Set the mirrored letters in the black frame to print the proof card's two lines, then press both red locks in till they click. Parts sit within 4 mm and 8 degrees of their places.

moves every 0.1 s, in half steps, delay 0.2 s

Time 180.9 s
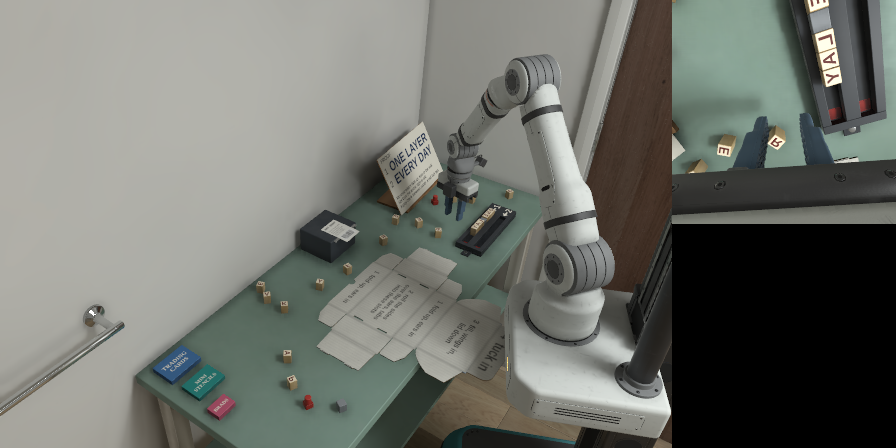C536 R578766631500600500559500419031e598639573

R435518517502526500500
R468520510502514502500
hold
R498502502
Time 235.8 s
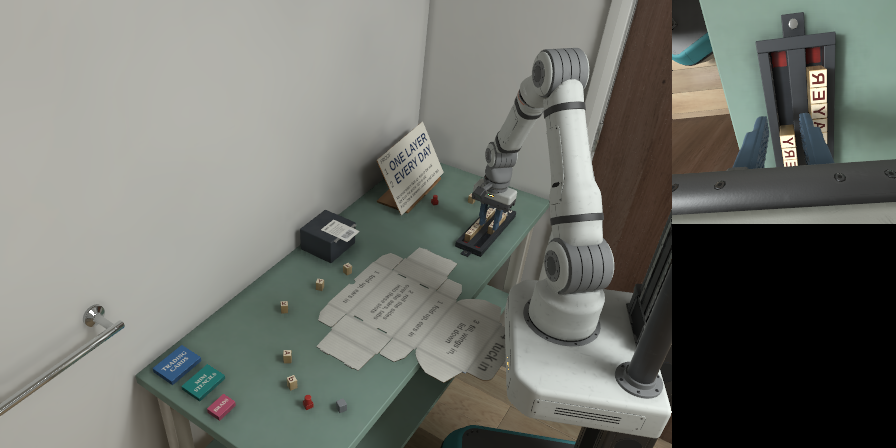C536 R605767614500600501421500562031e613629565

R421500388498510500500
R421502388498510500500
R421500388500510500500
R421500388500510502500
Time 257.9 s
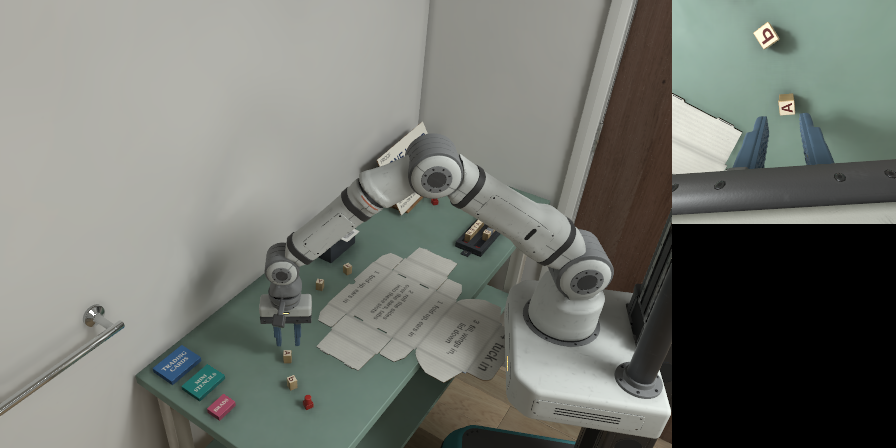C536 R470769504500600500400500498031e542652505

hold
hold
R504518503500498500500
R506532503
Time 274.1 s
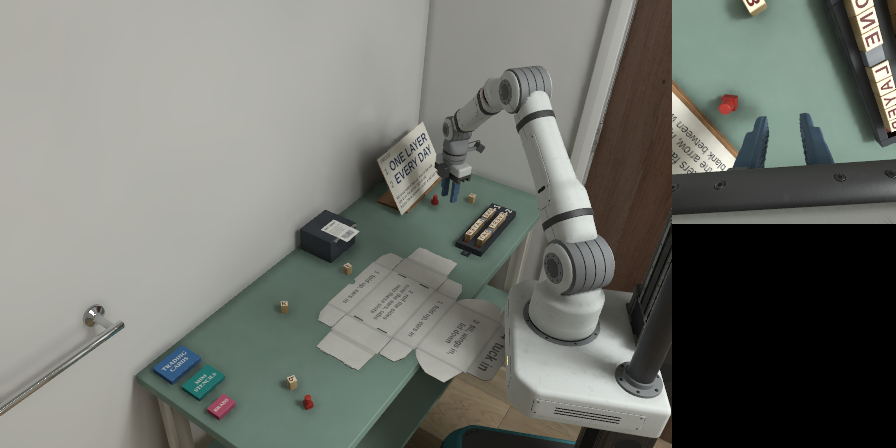C536 R582765657501600500545500411031e602651585

R484520538502512502500
R494510515
R499502504
hold
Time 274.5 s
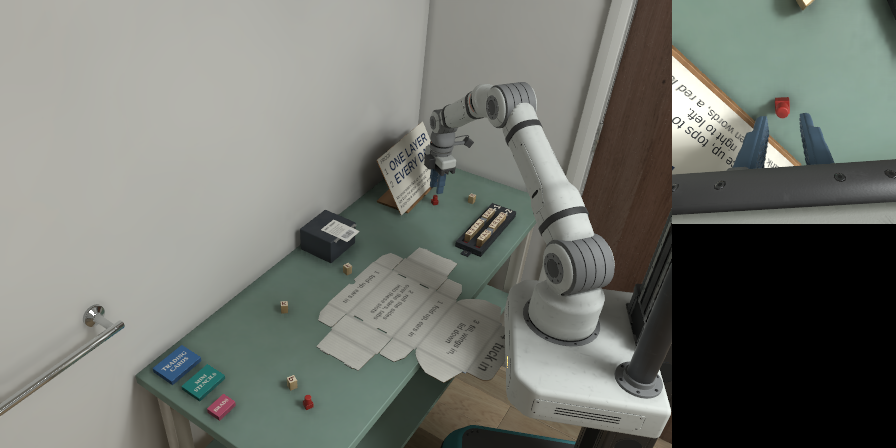C536 R577768667500600500535500406031e600661591

hold
hold
R498520500500506498500
R496540499500510498500
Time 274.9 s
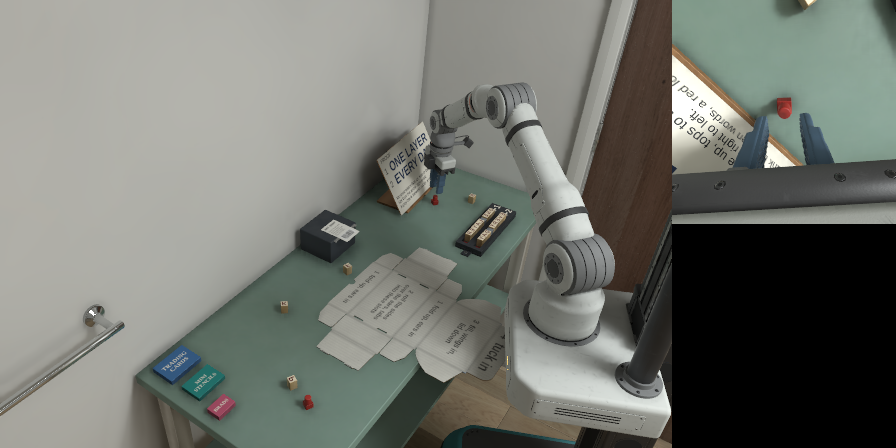C536 R577768667499600500535500406031e600661591

R496546499500508500500
R498536500500504500500
R500520500500502500500
hold
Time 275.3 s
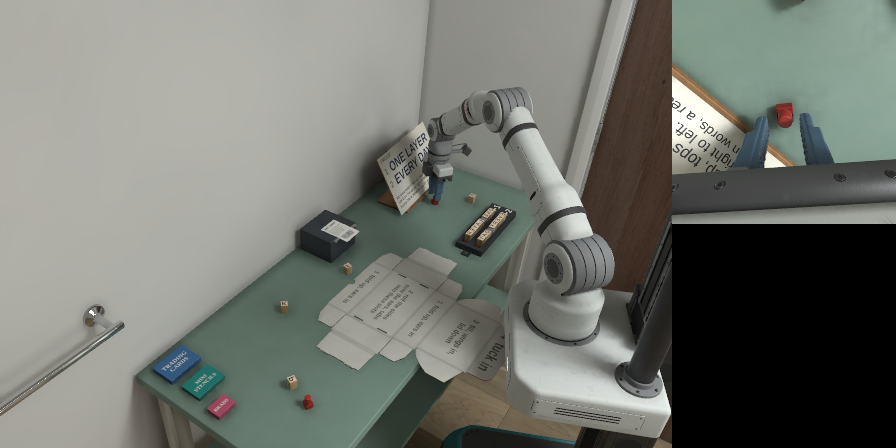C536 R577776667500600500530500405031e598665593

hold
R500498500500500500469
hold
R500500500
hold
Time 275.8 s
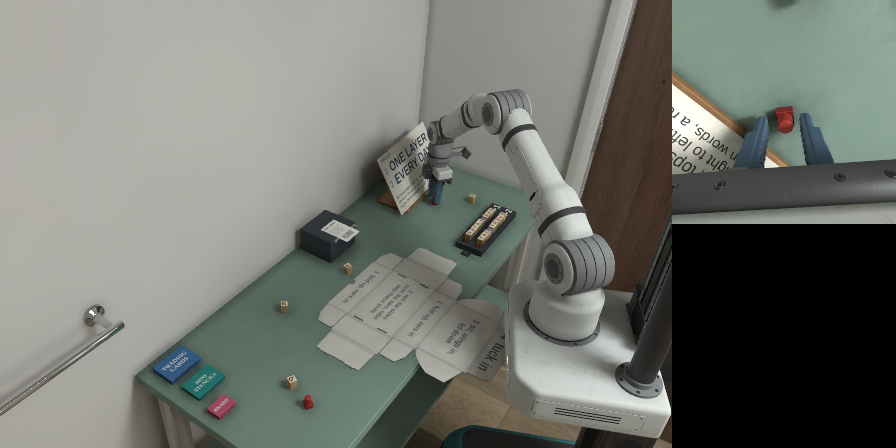C536 R577777667500600500530500405031e598666593

hold
hold
hold
hold
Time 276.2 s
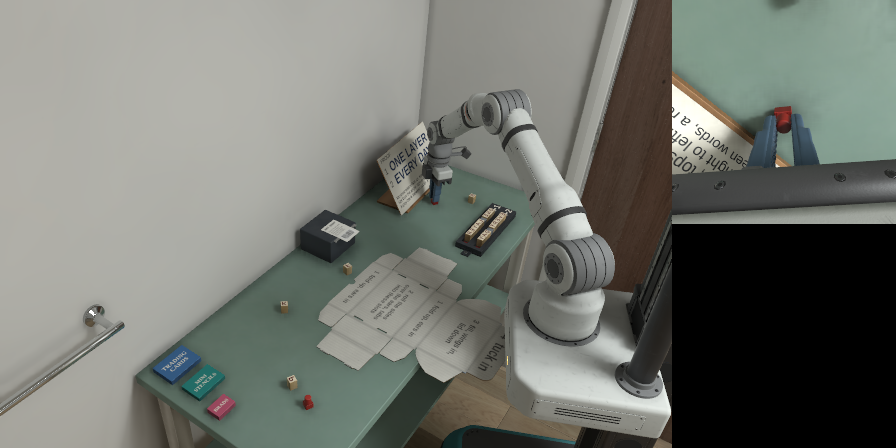C536 R577777667500600500530500405013e598666593

R500474500
R501448494500498500500
R511432463500488500500
R523438425500476500500
R532458393500464500500
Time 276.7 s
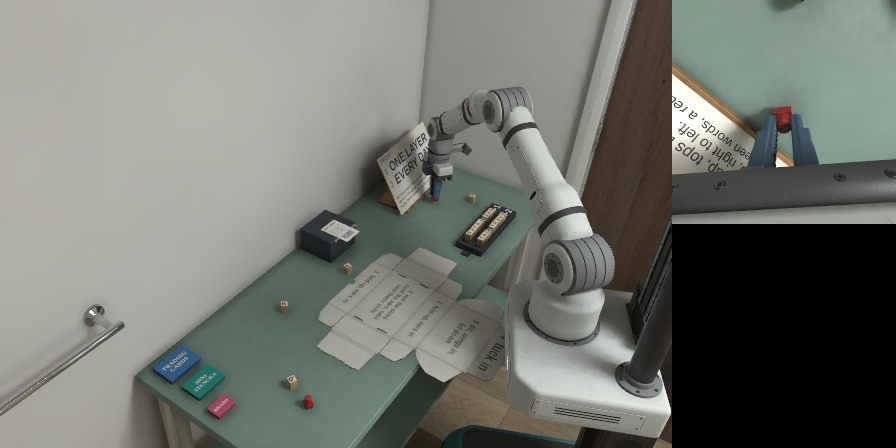C536 R577771666500600500531500405013e599659589

R536484376498458500500
R537498368498456500500
R539500368498454500500
R539500368498454500500
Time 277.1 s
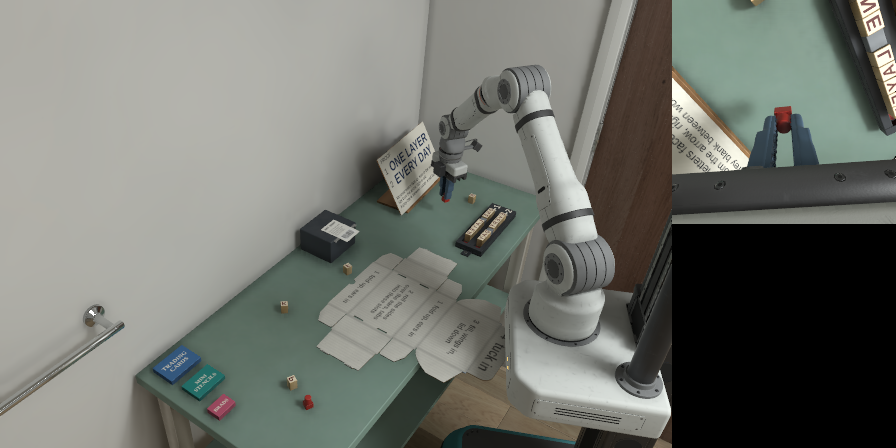C536 R583764644500600501555500416013e603640576

R536504378498458500500
R525514411498470500500
R516522446498482500500
R507520477
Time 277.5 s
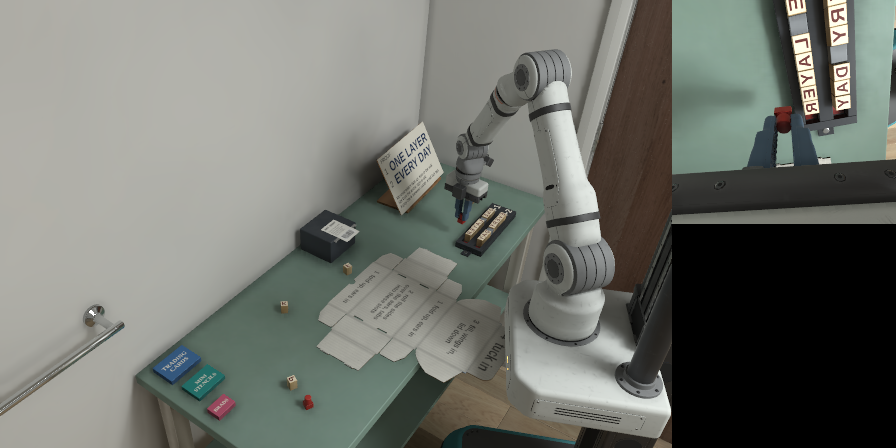C536 R591764618500600501578500437013e607630564

R503508492500498500500
R500500500
hold
hold
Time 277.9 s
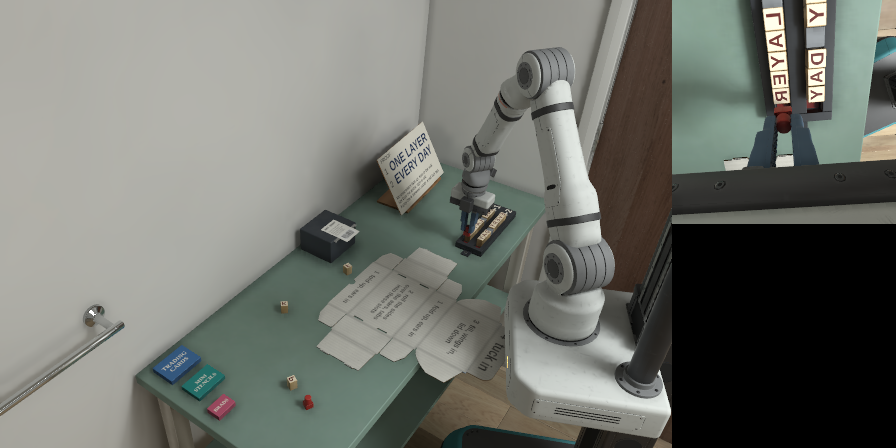C536 R592767613500600500581500441013e607630565

hold
R498506498
R496514497
R498518498
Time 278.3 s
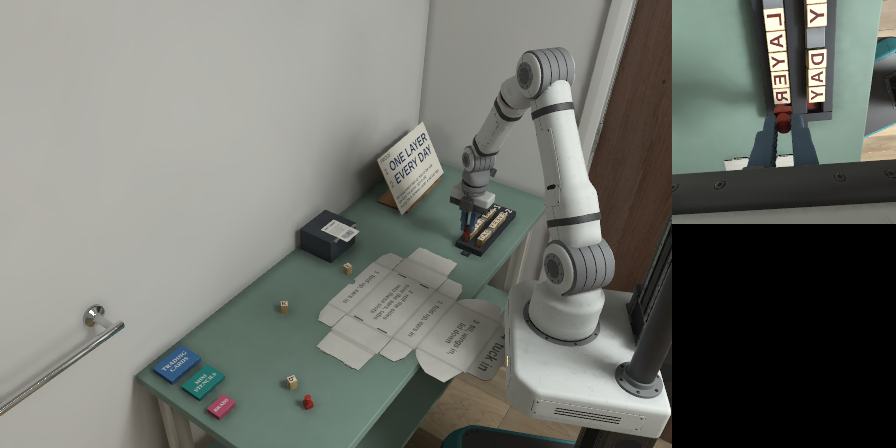C536 R592767613500600500581500441013e606630565

R500520500
R502520500
R500520502
R500518502
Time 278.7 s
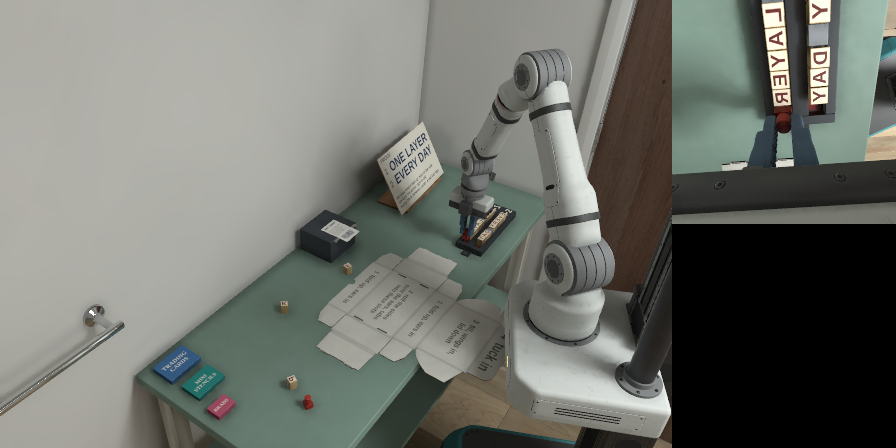C536 R592771613500600500581500441013e605633568

R500516500
R500510500
hold
R500500500
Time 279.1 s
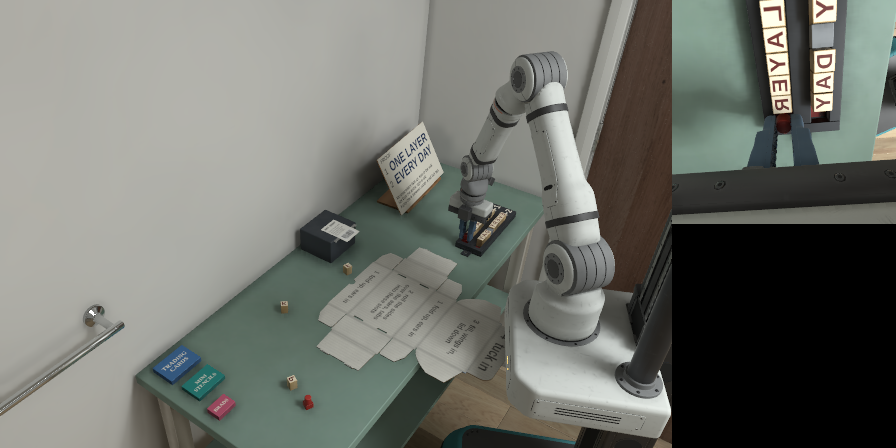C536 R592775613500600500581500441013e605635570

hold
R500502500
R500510500
R500518500
R500526500
R500532500
